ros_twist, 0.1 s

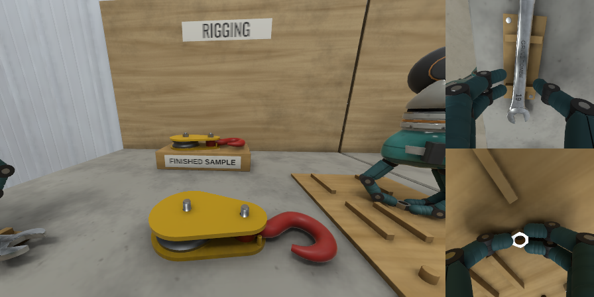R 466 -311 -2, -1 0 -100, -49 -87 0, 12, tips 0 -16 128, 12 13 130, -12 13 130. L 334 356 45, 0 0 -100, 100 1 0, 34, tips 0 26 145, 12 -25 147, -12 -25 146. Base. Head 4 14. Camera 201 6 175, 97 7 -24, 7 -100 0

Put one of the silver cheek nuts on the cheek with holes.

right_twist: {linear: {x: 0.000, y: 0.001, z: 0.038}, angular: {x: 0.00, y: 0.00, z: 0.00}}
right_gripper: {position: 0.000}
right_thumb: {thumb_x: 0.000, thumb_y: 0.000, thumb_z: 0.000}
right_index: {index_x: 0.000, index_y: 0.000, index_z: 0.000}
right_middle: {middle_x: 0.000, middle_y: 0.000, middle_z: 0.000}
left_twist: {linear: {x: 0.000, y: 0.000, z: 0.000}, angular: {x: 0.00, y: 0.00, z: 0.00}}
left_gripper: {position: 0.034}
left_thumb: {thumb_x: 0.000, thumb_y: 0.000, thumb_z: 0.000}
left_index: {index_x: 0.000, index_y: 0.000, index_z: 0.000}
left_middle: {middle_x: 0.000, middle_y: 0.000, middle_z: 0.000}
cmd_vel: {linear: {x: 0.000, y: 0.000}, angular: {z: 0.00}}
head: {pan: 0.00, tilt: 0.00}
